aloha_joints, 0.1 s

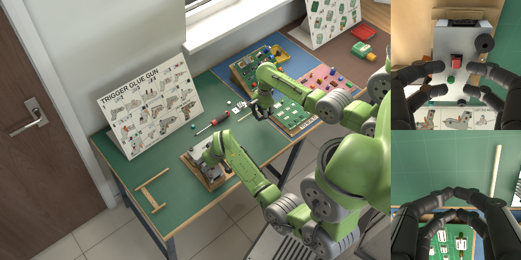R joints 13 -15 76 22 34 -107 36, 469 -289 794, -8 2 -100, 96 -27 -9, 0, tips 18 -10 145, 18 4 145, -18 7 145, -18 -6 145. L joints -19 -17 49 65 28 -95 -58, 509 55 804, 28 -8 -96, 27 96 0, 25, tips 18 20 130, 18 -21 130, -18 -18 130, -18 18 131. Torso joints 744. Base. Camera 122 643 2009, 36 -46 -81, -80 -61 0
[-0.331, -0.301, 0.851, 1.136, 0.483, -1.661, -1.008, 0.20, 0.018, 0.020, 0.130, 0.018, -0.021, 0.130, -0.018, -0.018, 0.130, -0.018, 0.018, 0.131, 0.233, -0.265, 1.325, 0.392, 0.595, -1.862, 0.630, 0.00, 0.018, -0.010, 0.145, 0.018, 0.004, 0.145, -0.018, 0.007, 0.145, -0.018, -0.006, 0.145, 0.744, 0.000, 0.000, 0.000]

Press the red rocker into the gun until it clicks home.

[-0.332, -0.331, 0.860, 1.173, 0.475, -1.642, -1.014, 0.12, 0.018, 0.014, 0.130, 0.018, -0.016, 0.130, -0.018, -0.013, 0.130, -0.018, 0.013, 0.131, 0.233, -0.266, 1.325, 0.393, 0.594, -1.861, 0.630, 0.00, 0.018, -0.010, 0.144, 0.018, 0.005, 0.145, -0.018, 0.007, 0.145, -0.018, -0.007, 0.145, 0.744, 0.000, 0.000, 0.000]
